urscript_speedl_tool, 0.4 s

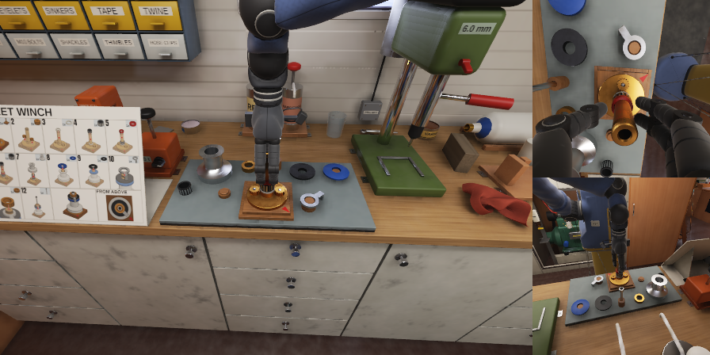R 3 372 486, 0 100 -2, -4 -2 -100, 44, tips 0 -34 176, 15 32 178, -15 33 178. Camera 499, 0 63 77, 100 0 0

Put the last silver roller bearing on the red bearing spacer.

speedl(in_tool([-0.025, 0.004, -0.159, 0.00, 0.00, 0.00]), a=5)
rq_move(177)
set_thumb([0.000, 0.000, 0.000])
set_index([0.000, 0.000, 0.000])
set_middle([0.000, 0.000, 0.000])
